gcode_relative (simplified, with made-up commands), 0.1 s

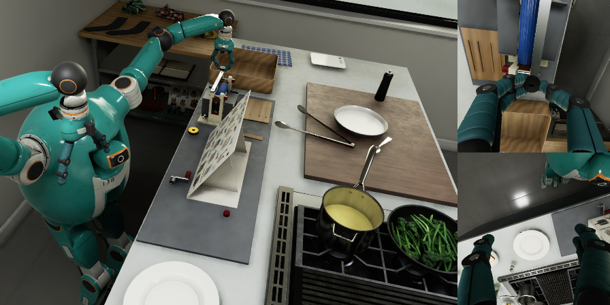R 277 -265 405, 0 0 -100, 0 100 0, 126, tips 0 -75 146, 12 74 147, -12 74 147. L 190 752 226, 1 1 -100, -95 -31 -1, 16, tips 0 16 144, 12 -18 146, -12 -17 146. Base. Camera 870 -828 1078, -27 73 -62, 90 42 10

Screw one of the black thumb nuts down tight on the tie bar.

T2 G91 G1 X-0.8 Y-0.3 Z-0.8 A0.0 B-0.3 C1.1 S1.6
